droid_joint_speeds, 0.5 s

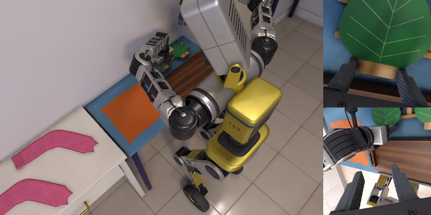R joints 93 57 -73 91 -58 90 -145, 452 -202 1057, -5 57 -82, 7 -81 -58, 43. L joints 93 -11 -118 56 110 -67 62, 481 -82 810, 0 -1 -100, 0 -100 1, 59. Torso joints 364. Base. Camera -206 489 1796, 43 -32 -84, -69 -72 -8

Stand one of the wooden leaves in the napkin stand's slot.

[0.00, -0.03, 0.00, 0.03, -0.01, -0.02, 0.05, 0.61, 0.29, 0.30, 0.08, 0.61, -0.14, 0.27, -0.09, 0.55, -0.001, 0.000, 0.000, 0.000]
